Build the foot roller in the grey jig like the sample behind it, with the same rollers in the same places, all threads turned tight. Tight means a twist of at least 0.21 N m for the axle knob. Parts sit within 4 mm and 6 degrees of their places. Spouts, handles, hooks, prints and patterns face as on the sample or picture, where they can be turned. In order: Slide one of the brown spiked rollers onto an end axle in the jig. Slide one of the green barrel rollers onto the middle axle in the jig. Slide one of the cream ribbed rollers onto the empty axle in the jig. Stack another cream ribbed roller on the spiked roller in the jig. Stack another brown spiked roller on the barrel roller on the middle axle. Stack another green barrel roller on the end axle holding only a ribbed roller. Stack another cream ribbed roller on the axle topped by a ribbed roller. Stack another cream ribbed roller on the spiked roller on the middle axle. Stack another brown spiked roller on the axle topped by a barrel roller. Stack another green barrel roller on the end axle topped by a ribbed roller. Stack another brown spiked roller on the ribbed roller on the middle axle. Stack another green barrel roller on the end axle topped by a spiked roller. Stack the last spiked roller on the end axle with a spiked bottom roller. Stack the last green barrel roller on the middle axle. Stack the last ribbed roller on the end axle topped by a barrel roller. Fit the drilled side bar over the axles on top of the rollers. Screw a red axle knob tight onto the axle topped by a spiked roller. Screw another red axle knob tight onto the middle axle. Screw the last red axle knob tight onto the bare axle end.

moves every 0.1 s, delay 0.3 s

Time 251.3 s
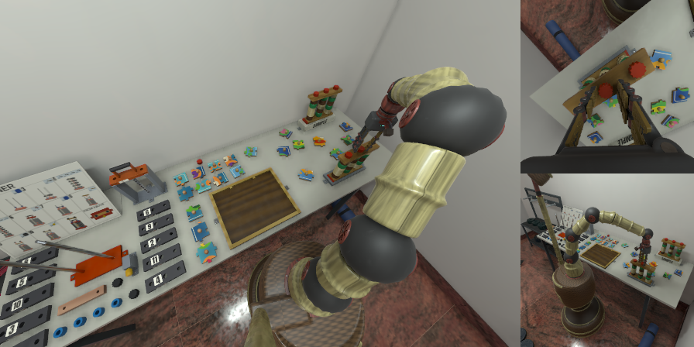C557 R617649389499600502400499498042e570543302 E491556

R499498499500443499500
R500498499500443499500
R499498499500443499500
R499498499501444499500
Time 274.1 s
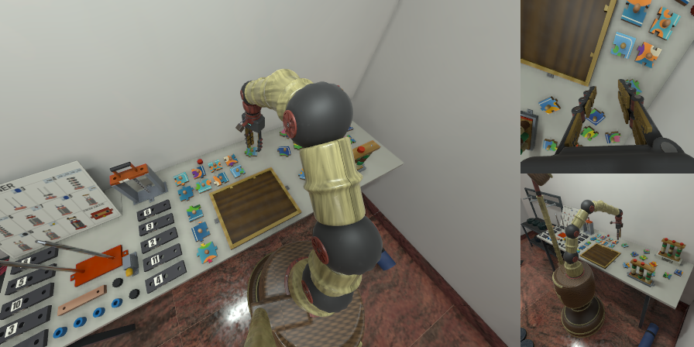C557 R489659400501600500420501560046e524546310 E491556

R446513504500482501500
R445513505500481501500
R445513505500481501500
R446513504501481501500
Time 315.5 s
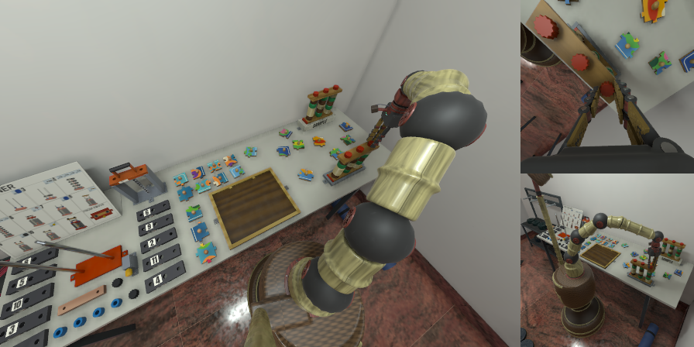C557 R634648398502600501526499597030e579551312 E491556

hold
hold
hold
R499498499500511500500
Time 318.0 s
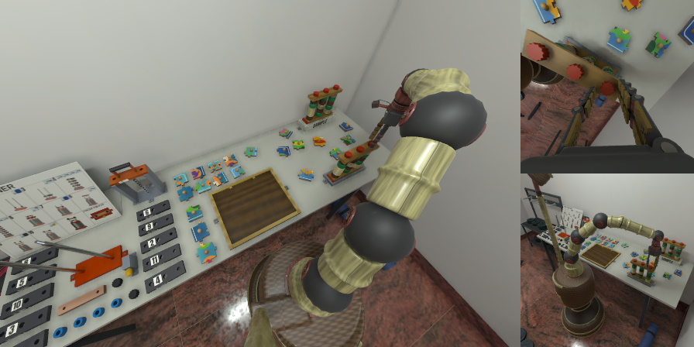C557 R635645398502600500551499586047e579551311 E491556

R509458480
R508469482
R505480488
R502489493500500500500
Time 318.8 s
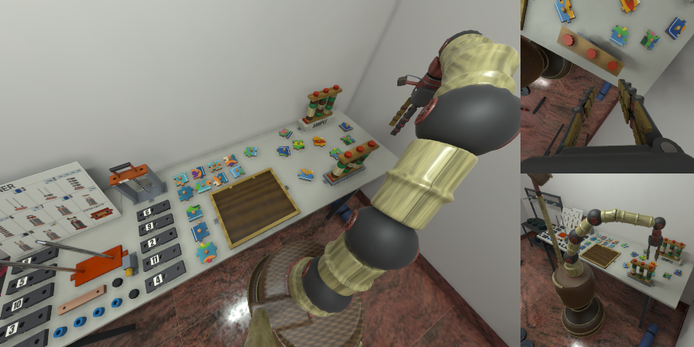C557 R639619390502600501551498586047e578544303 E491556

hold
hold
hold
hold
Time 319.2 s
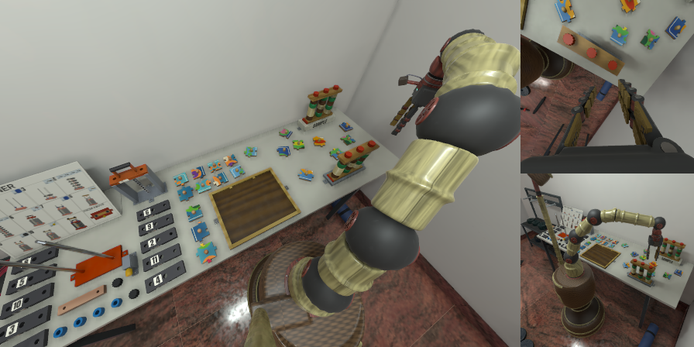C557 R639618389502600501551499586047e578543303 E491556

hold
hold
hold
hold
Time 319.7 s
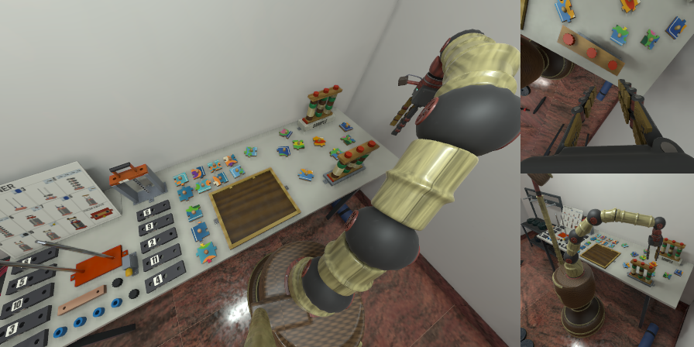C557 R639618389502600501551499586047e578543303 E491556

done
